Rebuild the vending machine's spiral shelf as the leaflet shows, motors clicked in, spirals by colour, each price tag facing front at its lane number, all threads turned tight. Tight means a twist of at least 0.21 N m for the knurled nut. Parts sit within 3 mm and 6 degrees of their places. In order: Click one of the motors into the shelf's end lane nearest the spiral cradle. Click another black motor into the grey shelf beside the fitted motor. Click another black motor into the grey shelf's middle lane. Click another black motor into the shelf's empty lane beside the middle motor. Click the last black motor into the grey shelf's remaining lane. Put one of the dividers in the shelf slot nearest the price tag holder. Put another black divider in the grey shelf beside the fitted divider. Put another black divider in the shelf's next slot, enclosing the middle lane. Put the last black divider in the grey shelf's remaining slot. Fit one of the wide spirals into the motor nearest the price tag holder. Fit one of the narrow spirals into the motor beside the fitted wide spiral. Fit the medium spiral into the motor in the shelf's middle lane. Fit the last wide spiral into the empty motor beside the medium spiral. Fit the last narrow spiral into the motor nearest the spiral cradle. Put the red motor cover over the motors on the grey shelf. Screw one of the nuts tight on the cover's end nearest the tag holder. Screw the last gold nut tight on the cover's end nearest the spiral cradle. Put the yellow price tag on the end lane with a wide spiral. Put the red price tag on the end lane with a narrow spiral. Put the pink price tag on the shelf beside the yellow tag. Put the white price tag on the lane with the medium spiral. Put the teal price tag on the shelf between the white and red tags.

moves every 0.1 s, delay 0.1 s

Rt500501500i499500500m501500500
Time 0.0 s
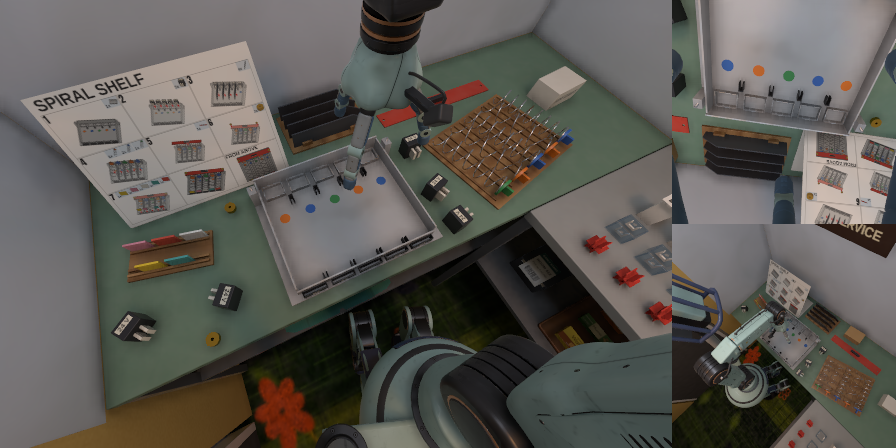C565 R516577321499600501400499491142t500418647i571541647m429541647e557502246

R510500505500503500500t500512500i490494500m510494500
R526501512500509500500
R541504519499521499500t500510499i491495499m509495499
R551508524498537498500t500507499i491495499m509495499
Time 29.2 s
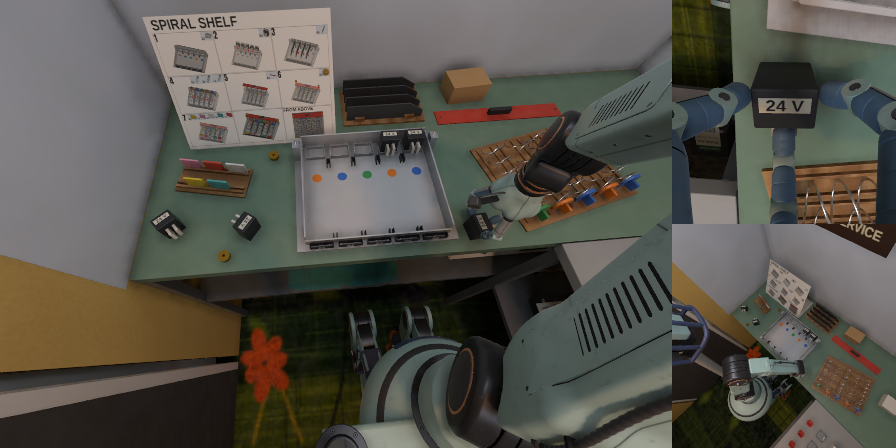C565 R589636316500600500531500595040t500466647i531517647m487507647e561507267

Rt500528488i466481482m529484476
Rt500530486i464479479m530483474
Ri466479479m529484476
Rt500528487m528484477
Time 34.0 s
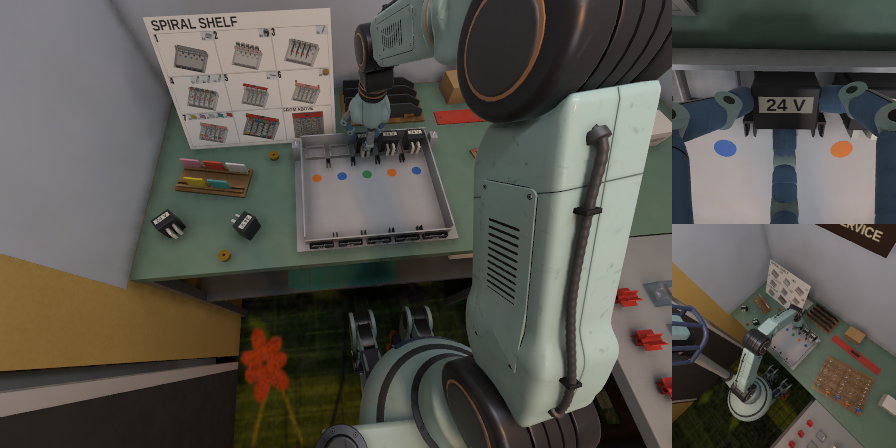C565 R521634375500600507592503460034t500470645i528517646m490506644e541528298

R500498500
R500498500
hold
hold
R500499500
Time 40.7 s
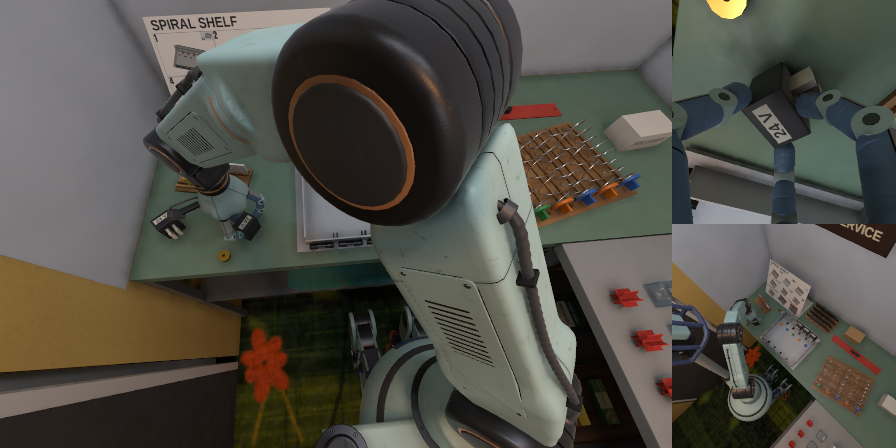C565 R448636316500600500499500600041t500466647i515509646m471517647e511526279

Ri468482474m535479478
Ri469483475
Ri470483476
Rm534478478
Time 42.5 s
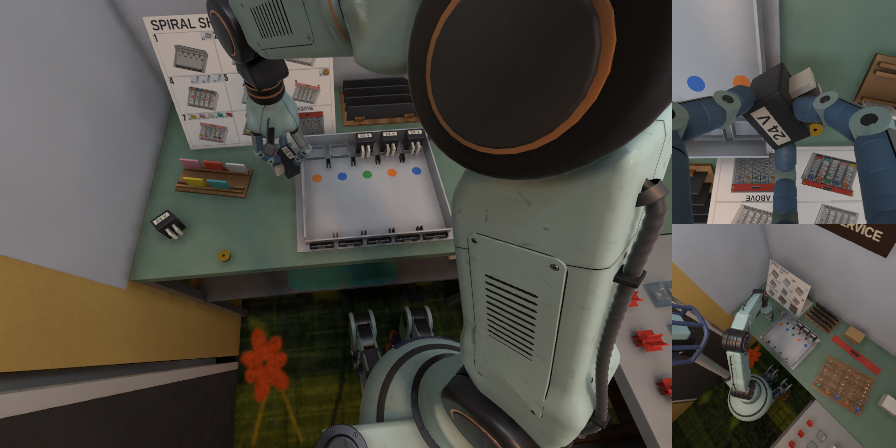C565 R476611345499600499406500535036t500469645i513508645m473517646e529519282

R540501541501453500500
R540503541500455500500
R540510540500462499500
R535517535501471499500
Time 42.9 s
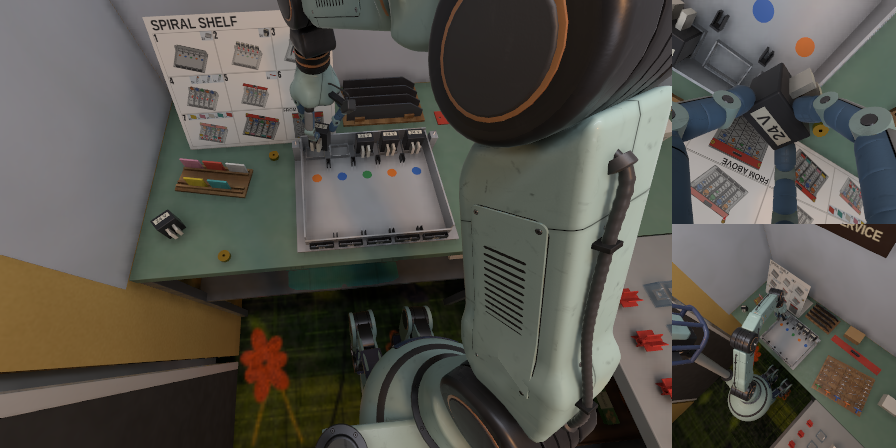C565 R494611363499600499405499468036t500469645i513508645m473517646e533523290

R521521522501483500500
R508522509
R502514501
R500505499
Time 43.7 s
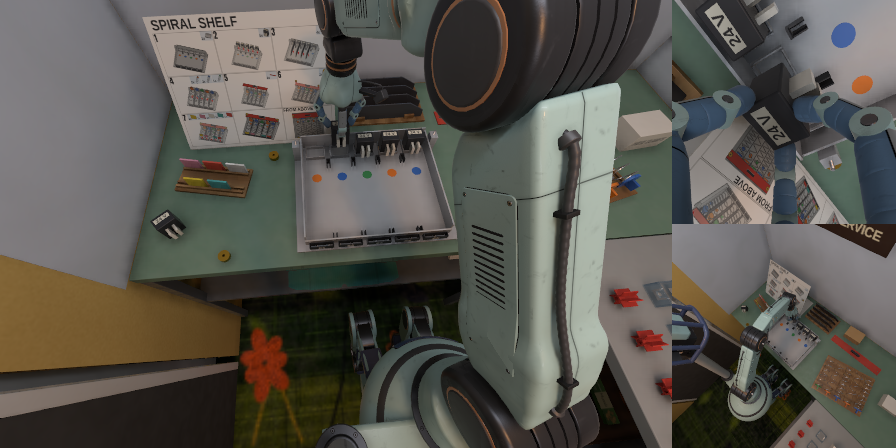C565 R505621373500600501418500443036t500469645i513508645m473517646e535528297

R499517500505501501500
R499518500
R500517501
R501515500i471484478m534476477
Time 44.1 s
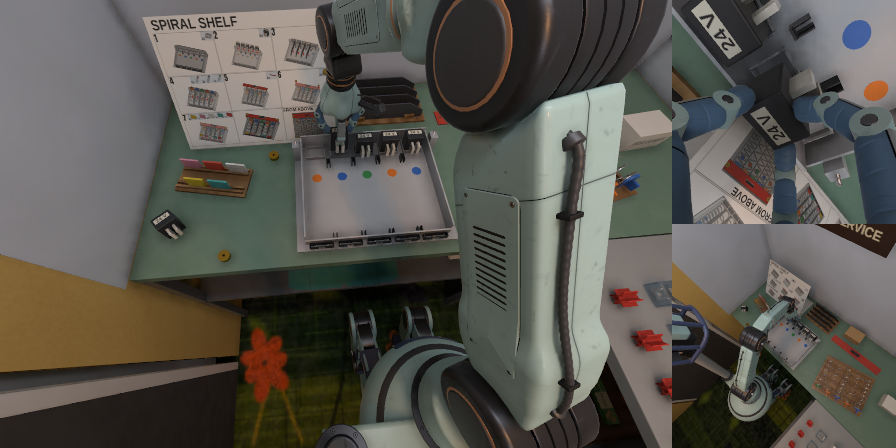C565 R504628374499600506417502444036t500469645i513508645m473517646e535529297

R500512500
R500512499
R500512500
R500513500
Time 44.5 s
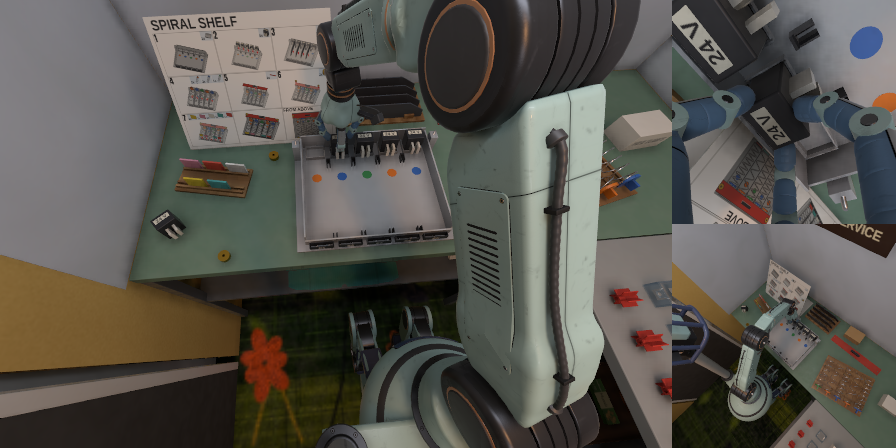C565 R504633374499600506417502444036t500468645i513508644m473516646e534530299

R500514500i472484480
Ri470483476m534480479
hold
hold
R499507500
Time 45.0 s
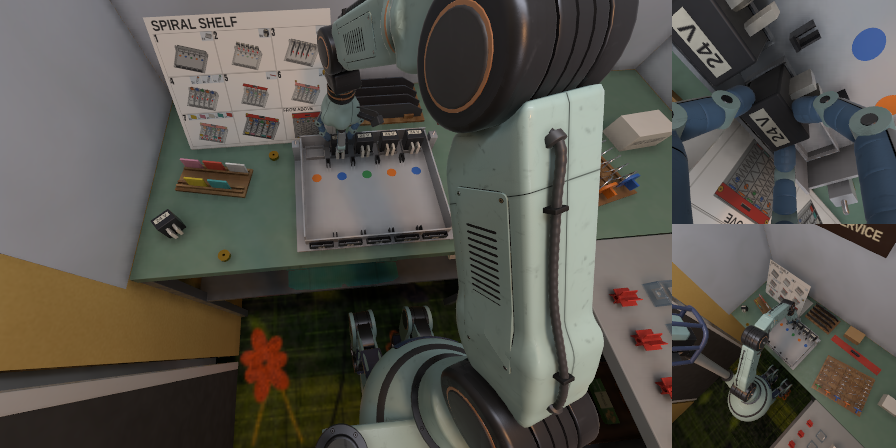C565 R504634374498600507417503444036t500468645i513507644m473516645e534531300

R499502500
R499499501
R499497501
hold
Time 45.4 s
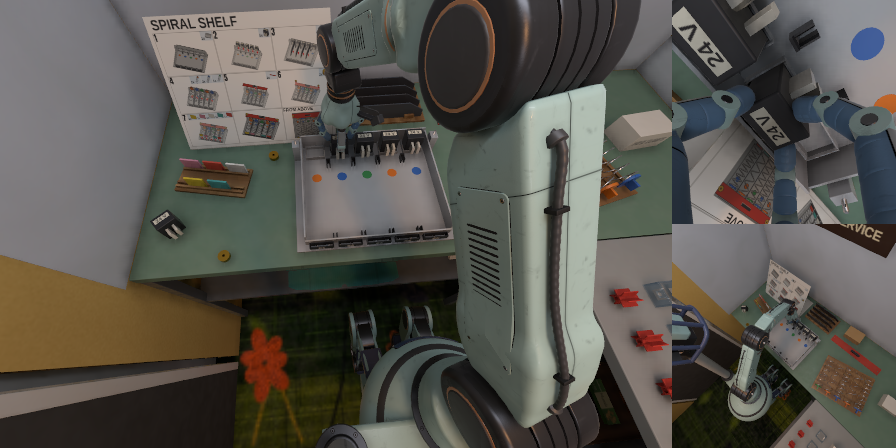C565 R504634373499600506417502444036t500468645i513507644m473517645e534530299

hold
R499498500
R499499500t500522492i476486483m527483486
Rt500508498i491495496m510494497
Rt500499500i501500500m499501500
Rt500498500i502501500m499501500
hold
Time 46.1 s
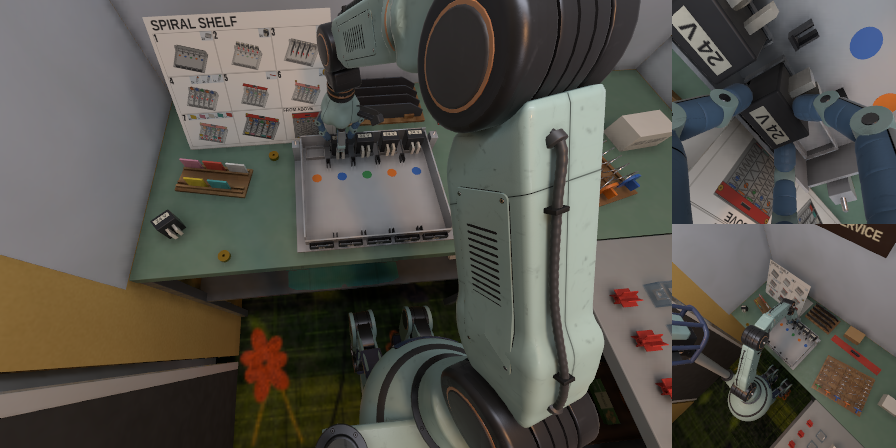C565 R504633373499600506417502444040t500466646i515508645m472517646e534530299

hold
Rt500501499
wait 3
R500490500t500502500
R498479499i499500500
R489470494500502500500
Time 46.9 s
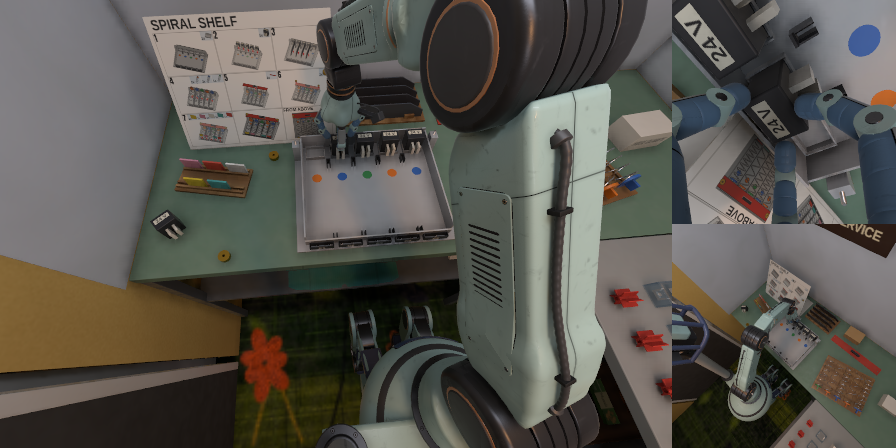C565 R504631373498600506417502444041t500465645i516508645m472518646e535530298

R478467488500505500500t500495501i515509501m496502500
R463475479499511499500t500494501i519511501m494503500
R451486472499517499500t500494501i517510501m494502500
R445494469499521500500
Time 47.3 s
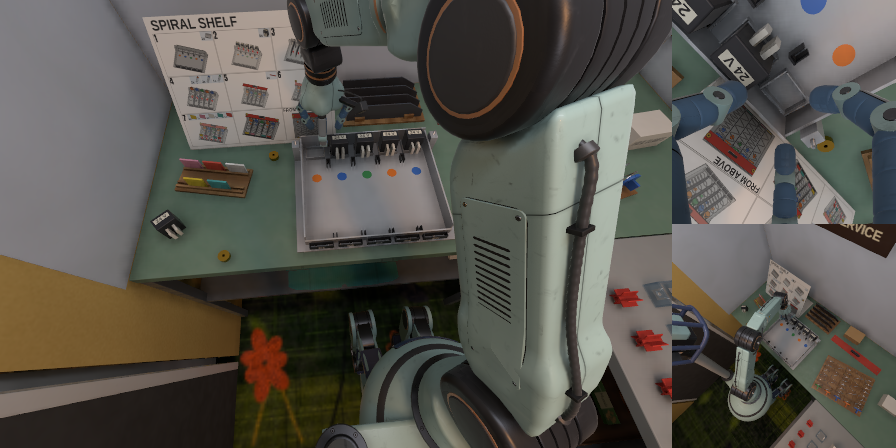C565 R492619366500600506411502454057t500461646i529516646m468520646e532525293

R445498469499523500500
R445500468499524500500i502502500
R445501469499524501500
R446501469499524501500
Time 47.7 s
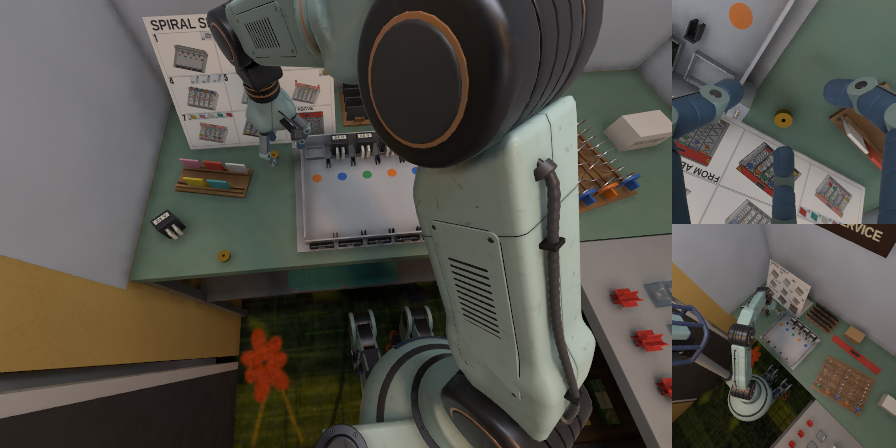C565 R468618353502600505401502487065t500460646i535520646m465520646e522526289

R445501469499524501500
R445500469499524501500
R446500469499524501500
R445501469499524502500
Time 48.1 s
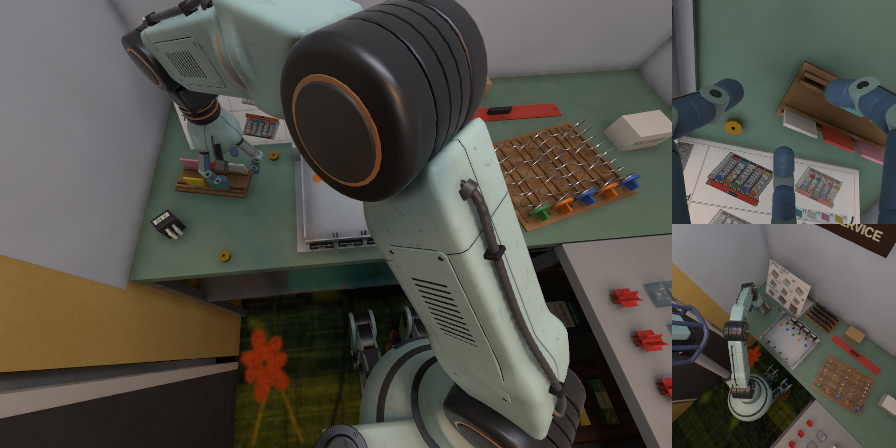C565 R441618337502600502404502528065t500460646i535521646m465520646e507533285

R446501469499523502500
R445501468499524501500
R446503469500523501500
R448508471500518502500
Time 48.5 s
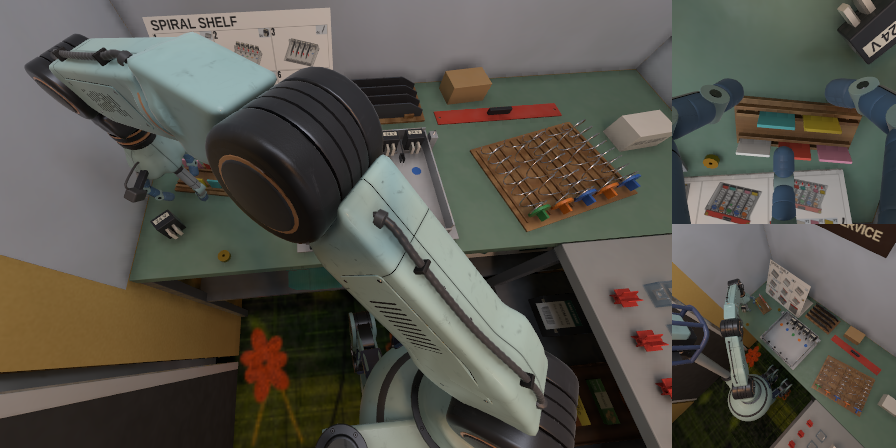C565 R420618325502600501417501556065t500459646i535521646m465520646e496541282

R454514474500513502500
R469520483500508501500
R486521492
R496514498
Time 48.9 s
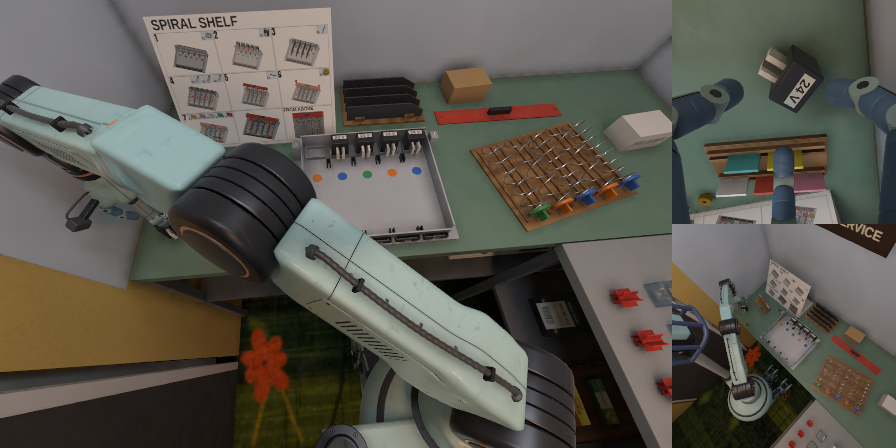C565 R404625315501600500428500569065t500459646i535521646m465520646e482556278

hold
hold
hold
R500509501500502500500
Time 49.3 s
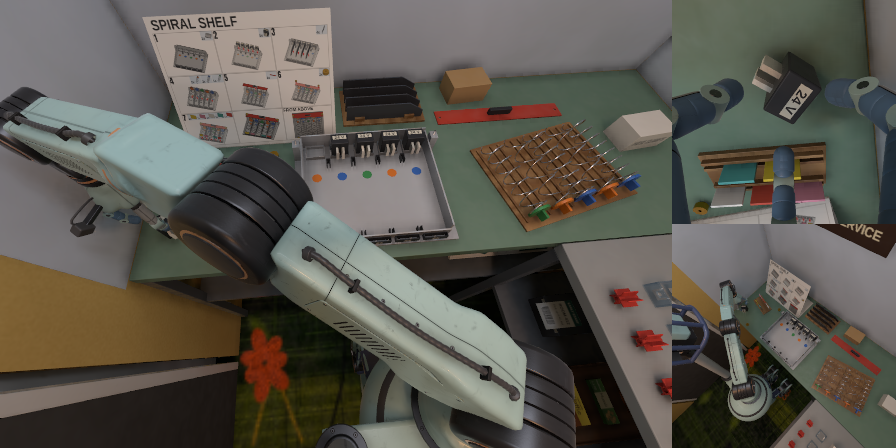C565 R403627315500600500428500569065t500459646i535521646m465520646e481557278

R499517501499503501500
R499520501
R500517500500501500500
R500510500
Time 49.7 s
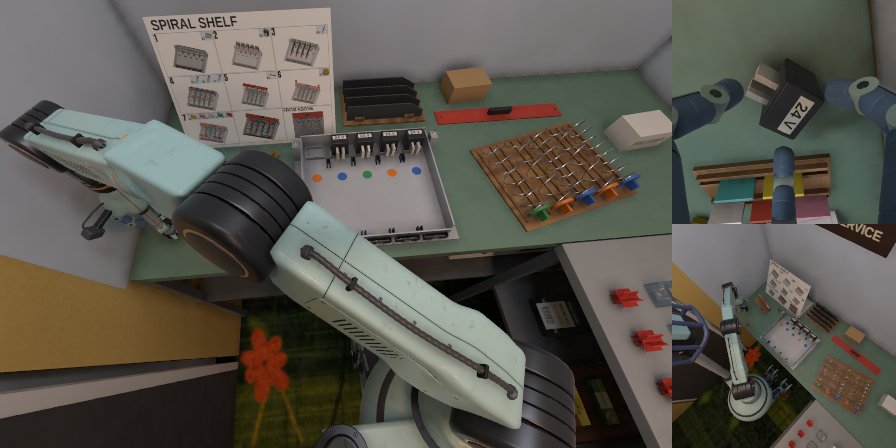C565 R403634315500600499430500571065t500459646i535521646m465520646e481559278

hold
hold
R500500500t500505500i496497500m504498500
hold
Rt500505500
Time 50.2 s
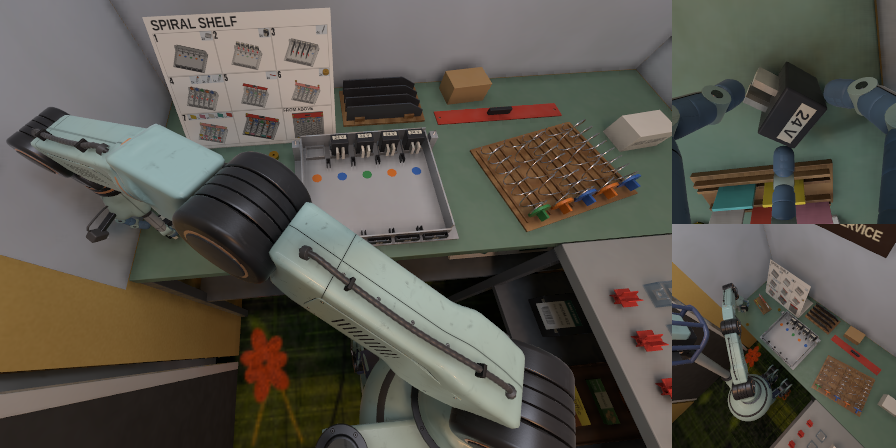C565 R403636315500600500430500572059t500463646i533519646m468519646e481560279

Rt500505500i496498500m504498500
Rt500505500i496498500
Rt500505500i496498500m503498500
Rt500505500i501500500m499500500
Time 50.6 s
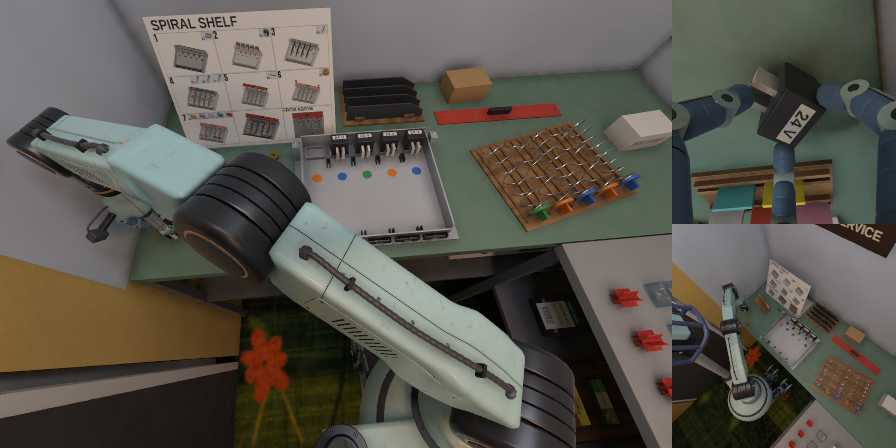C565 R403636315500600500430500572051t500468646i530517646m470517646e481560279

Rt500505500i501501500
Rt500505500
Rt500505500
Rt500504500
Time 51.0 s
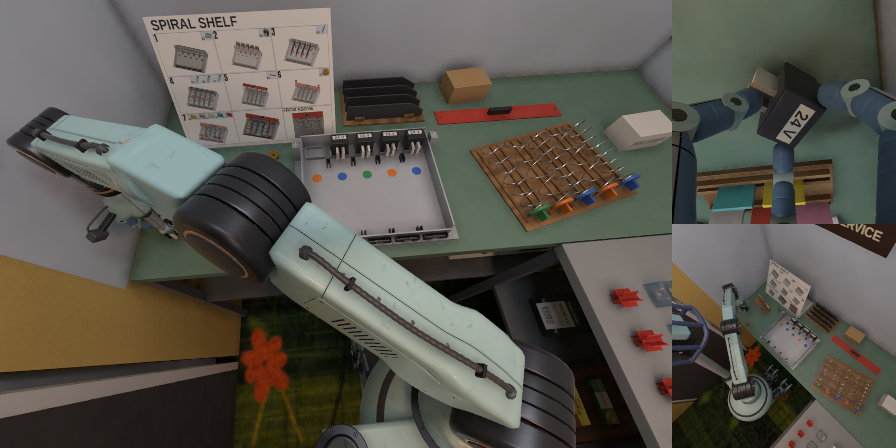C565 R403636315500600500430500571048t500475646i531518647m469517646e481560279

Rt500504500
Rt500504500m500501500
Rt500504500
Rt500504500
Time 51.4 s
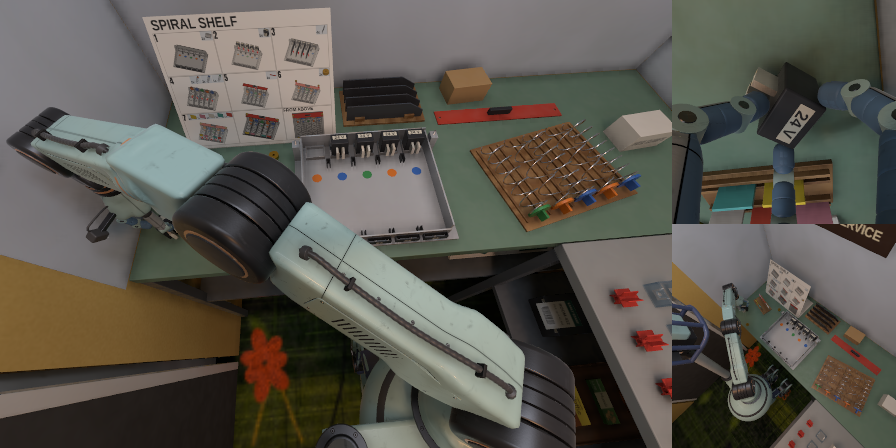C565 R403636315500600500430500571045t500480646i531518647m469518646e481560279

Rt500505500
Rt500501500i499499500m501499500
Rt500510495i485491495m515491496
Rt500520488i470483486m529483487
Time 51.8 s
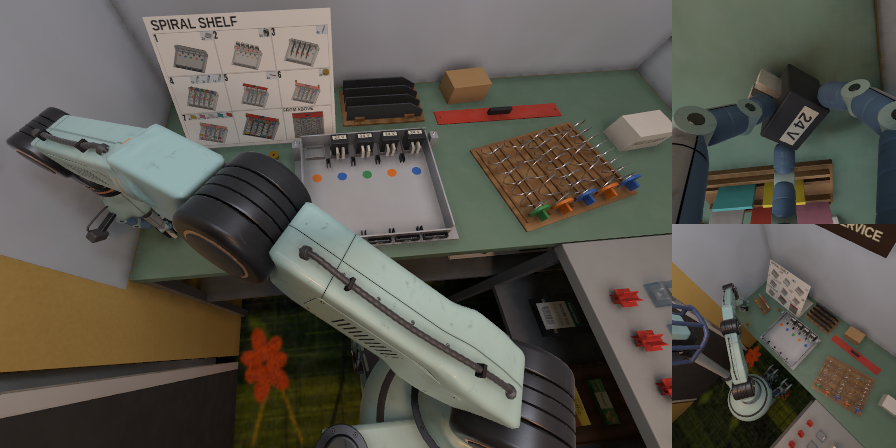C565 R403636315500600500430500572039t500484646i529517646m471517646e481560279

Rt500527483i463479478m536479479
Rt500525484i464481479m535481479
hold
hold
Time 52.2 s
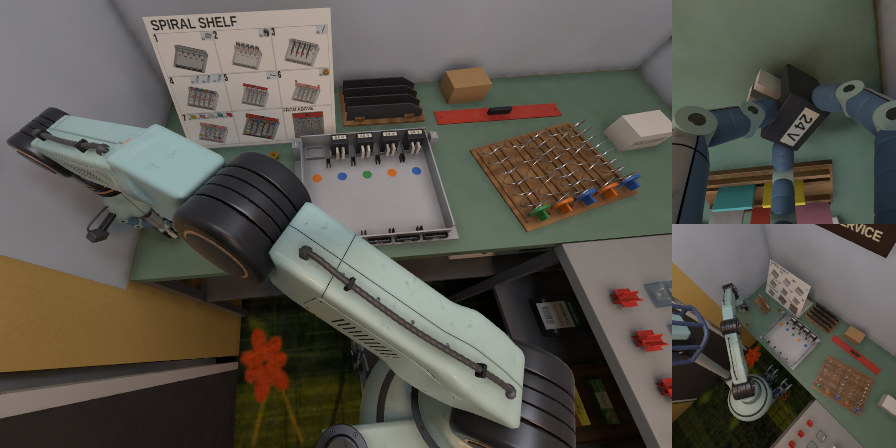C565 R403636315500600500430500571035t500487644i528515646m472515646e481560279

R501487500t500523485
R504473501500501500500
R515461505500505500500
R528457509500510500500
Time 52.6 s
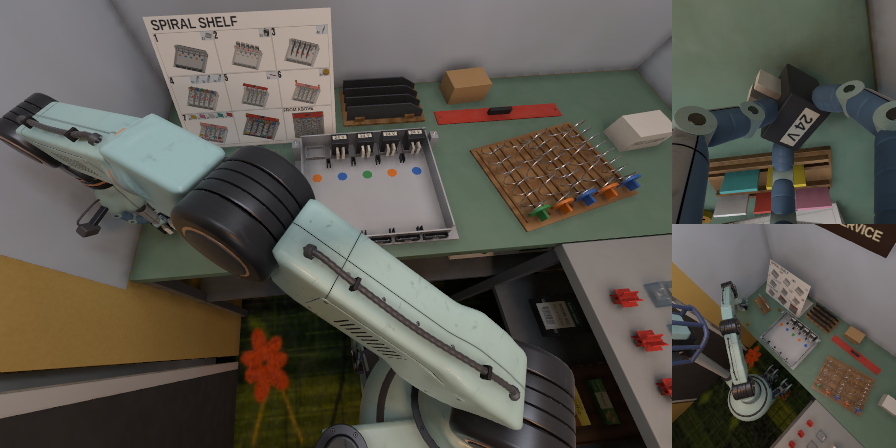C565 R404628316500600500431500573035t500487644i528515646m472515646e482557278

R542460513500514500500
R553471516500515500500
R558481518500516499500
R561487518499517499500
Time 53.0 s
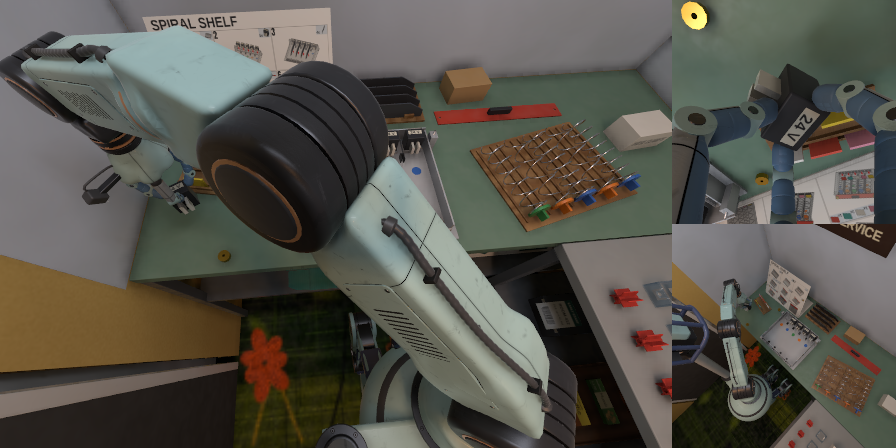C565 R423613322499600500447499585035t500487644i528515646m472515646e496538279

R562493519499517499500
R563497519500517499500
R562499519500517499500t500522486m536482479
R562499519500516499500
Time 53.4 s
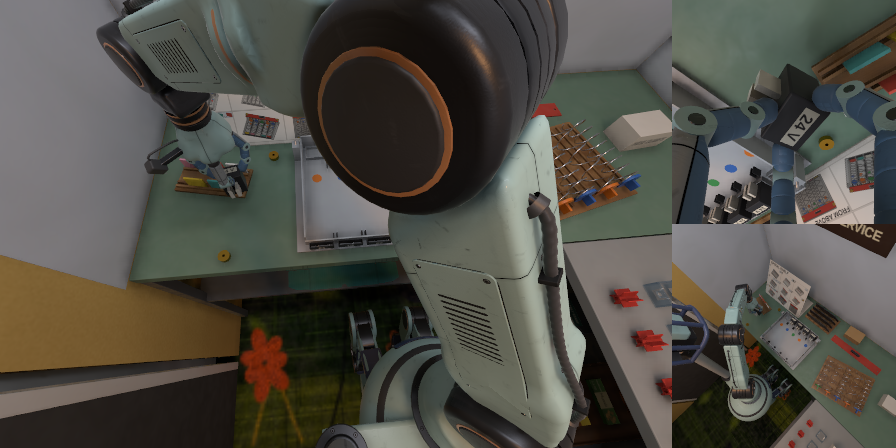C565 R451611330499600500471500596035t500487644i528515646m472515646e515524280

R558499518500514499500
R553499516500511499500
R539500512500506500500
R525500507500503499500
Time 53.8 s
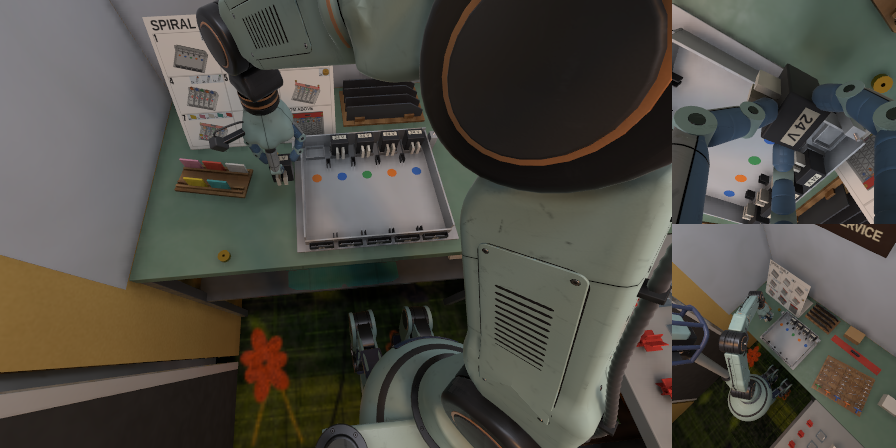C565 R476611338499600500490500600035t500487644i528515646m472515646e530516278

R512500504500501499500
hold
hold
R500499500
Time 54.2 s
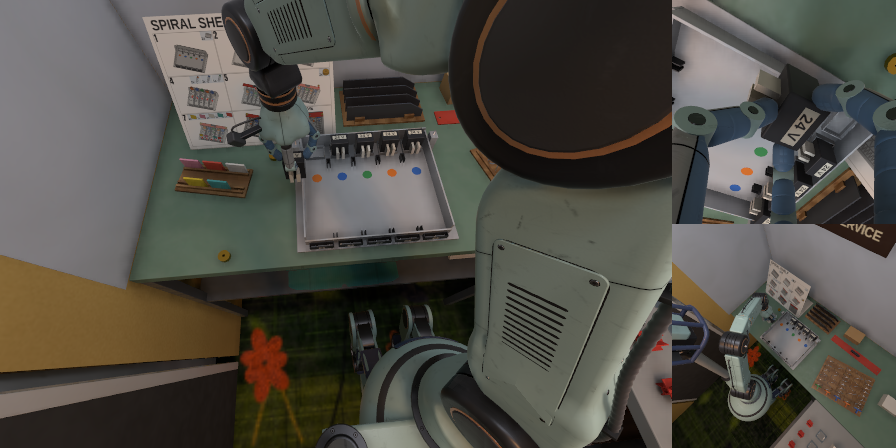C565 R479611339500600500491500600035t500487644i528515646m472515646e532516278

hold
hold
B504499500
B515495500
B529490500
